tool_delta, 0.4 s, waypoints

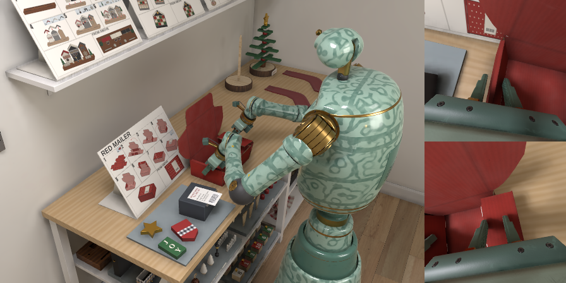R 100 1043 1676, -47 86 20, 50 8 86, 33. L -11 1085 1474, -46 84 28, 51 -1 86, 33. Base. Camera 1143, 0 54 84, 100 -1 0

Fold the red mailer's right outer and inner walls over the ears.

R500501505498499499499 L502499499500501500499 B500500500
